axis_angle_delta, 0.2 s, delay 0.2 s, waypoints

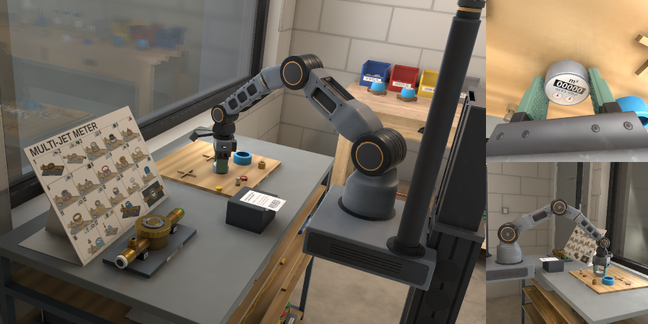R 582 -168 36, 0 0 -100, 50 -86 0, 55. Base. Camera -25 1240 694, 32 -87 -38, -92 -39 10

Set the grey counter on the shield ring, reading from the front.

position: 0.0 0.8 0.7; gripper: 5.2
